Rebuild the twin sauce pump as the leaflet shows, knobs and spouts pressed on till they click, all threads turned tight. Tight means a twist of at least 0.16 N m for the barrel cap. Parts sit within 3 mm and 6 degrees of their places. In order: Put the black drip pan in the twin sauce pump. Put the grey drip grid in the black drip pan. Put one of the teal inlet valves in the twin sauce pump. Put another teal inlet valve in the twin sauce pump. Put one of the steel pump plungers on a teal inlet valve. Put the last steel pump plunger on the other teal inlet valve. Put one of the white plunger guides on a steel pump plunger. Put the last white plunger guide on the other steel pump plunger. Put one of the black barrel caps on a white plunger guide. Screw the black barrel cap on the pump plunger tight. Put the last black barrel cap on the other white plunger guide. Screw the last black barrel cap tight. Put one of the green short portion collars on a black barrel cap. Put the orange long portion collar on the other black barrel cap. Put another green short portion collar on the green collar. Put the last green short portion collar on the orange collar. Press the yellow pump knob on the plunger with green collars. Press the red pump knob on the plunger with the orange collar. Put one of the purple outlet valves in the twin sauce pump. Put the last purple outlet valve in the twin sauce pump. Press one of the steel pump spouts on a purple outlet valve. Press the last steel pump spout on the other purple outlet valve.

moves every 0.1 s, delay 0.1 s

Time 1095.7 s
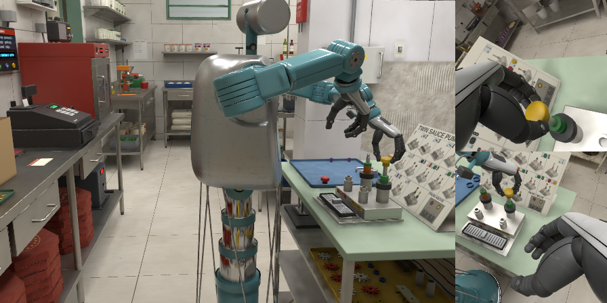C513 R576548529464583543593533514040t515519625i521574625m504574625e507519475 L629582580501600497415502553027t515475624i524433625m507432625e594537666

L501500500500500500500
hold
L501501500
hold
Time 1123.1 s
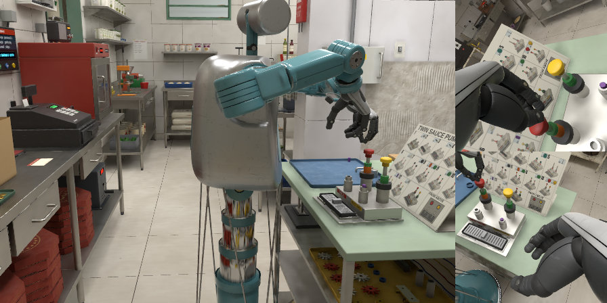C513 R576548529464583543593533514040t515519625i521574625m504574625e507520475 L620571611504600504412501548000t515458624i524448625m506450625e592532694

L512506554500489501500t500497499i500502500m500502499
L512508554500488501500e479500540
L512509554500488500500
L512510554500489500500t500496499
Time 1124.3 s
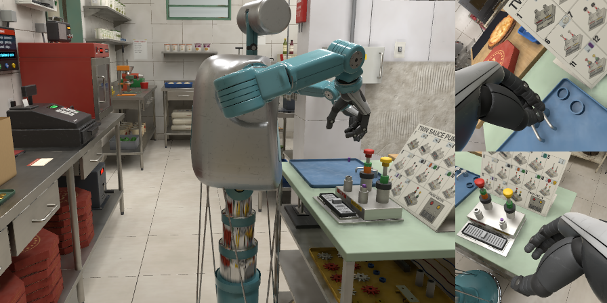C513 R576548529464583543593533514040t515519625i521574625m504574625e507520475 L635586679500600503400500500000t515458624i524449625m506450625e561533732

L512515552500489500500
L512515553500489500500
L511515553500489499500
L511515552500489499500
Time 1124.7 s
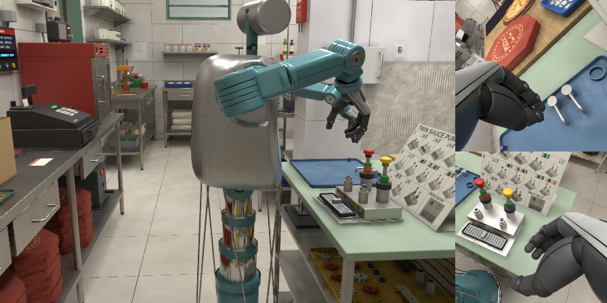C513 R576548529464583543593533514040t515519625i521574625m504574625e507520475 L640592702500600502401500484000t515458624i524449625m506450625e554534736

L512515552500489500500e496499502
L512516552499489500500
L512516552500489499500
L511517552500489499500
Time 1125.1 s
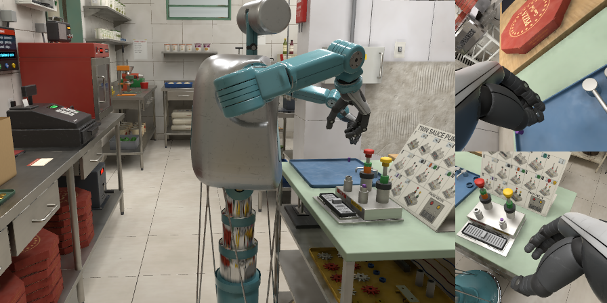C513 R576548529464583543593533514040t515519625i521574625m504574625e507519475 L645599724499600501405500468000t515458624i524449625m506450625e554534736

L511518551500489500500
L511519550500489500500
L511519546500491499500
L510518540500492499500
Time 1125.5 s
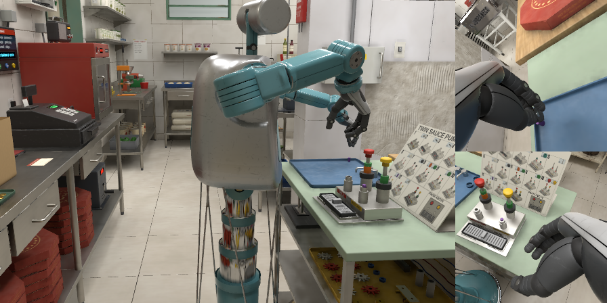C513 R576548529464583543593533514040t515519625i521574625m504574625e507520475 L650607746499600500411499454000t515458624i524449625m506450625e558538733

L506515527500494499500
L504512514
L502507506501499500500
hold
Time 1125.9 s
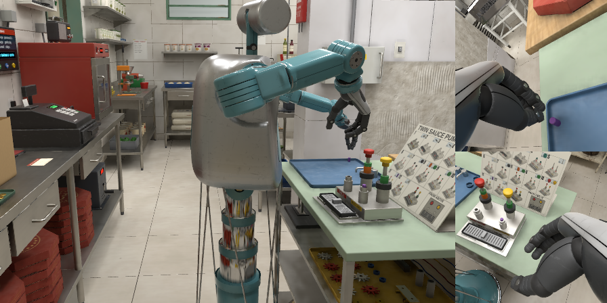C513 R576548529464583543593533514040t515519625i521574625m504574625e507520475 L652612754500600500414500449000t515458624i524449625m506450625e563542729

hold
hold
hold
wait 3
L501509501
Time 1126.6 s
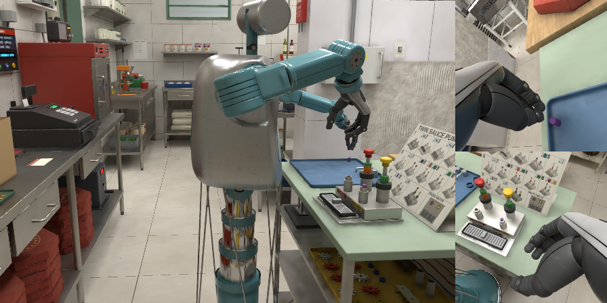C513 R576548529464583543593533514040t515519625i521574625m504574625e507519475 L652612754500600500414500449000t515458624i524449625m506450625e563542729

L501518501
L501522501
L500521501
L500516500
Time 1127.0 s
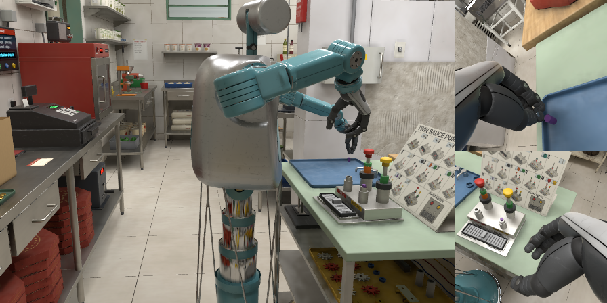C513 R576548529464583543593533514040t515519625i521574625m504574625e507520475 L652619754500600500414500449000t515458624i524449625m506450625e566546725

L500511499
L499505496e499498501
L497504491500500500500t500493498i499503499m500503500
L496504489t501490496i498504498m500504499
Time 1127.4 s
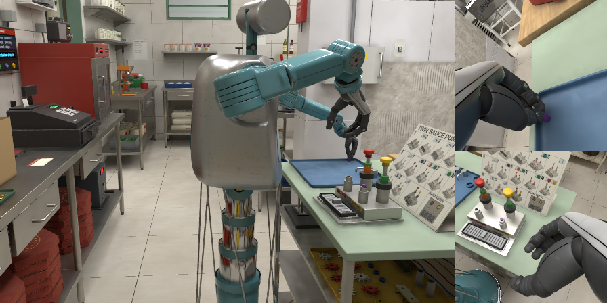C513 R576548529464583543593533514040t515519625i521574625m504574625e507520475 L652622753500600500414500449000t515458624i524449625m506451624e566546725

L495504489
L496504491
L497503494
L498498497
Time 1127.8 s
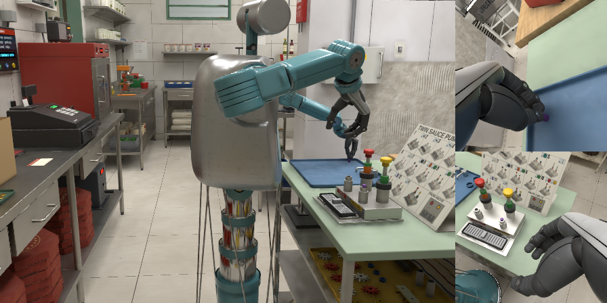C513 R576548529464583543593533514040t515519625i521574625m504574625e507520475 L651622750500600500414501449000t516458624i523449625m506452624e563545727

L499492498
L500486500t500496499i500499500m500498500
L500483500t500507500i501491500m500489500
L500486500t499514501i501487501m500485501
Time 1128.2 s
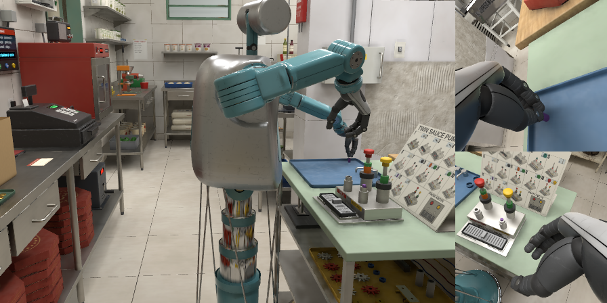C513 R576548529464583543593533514040t515519625i521574625m504574625e507520475 L650618749500600500414500449000t516458624i523448625m507449625e562543729

L500491500t499515501i501487501m500486501
L500496500i500492500
Lt500504500
hold
